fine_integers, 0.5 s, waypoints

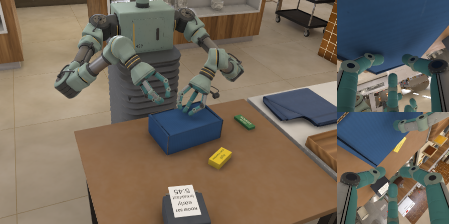R 582 -108 197, 60 46 -65, 56 34 76, 30, tips 0 -23 147, 20 11 147, -20 11 146. L 567 3 114, 28 -63 -72, 90 43 -3, 37, tips 0 26 146, 22 -14 147, -23 -13 146. Base. Camera 1517 -486 815, -76 33 -56, 37 93 4
58169,-10815,19676,12221,22724,10830,2978,0,-2324,14686,1979,1127,14653,-1953,1147,14635,56684,293,11409,13060,20818,-5542,3664,0,2640,14642,2210,-1366,14656,-2304,-1327,14605,0,0,0

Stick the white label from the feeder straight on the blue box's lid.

70432,-15618,15704,15438,18953,13382,2974,0,-2334,14686,2010,1130,14618,-1977,1171,14646,57492,3955,14941,15970,18720,-4715,3705,0,2634,14644,2298,-1334,14647,-2290,-1327,14601,3,-15,-1
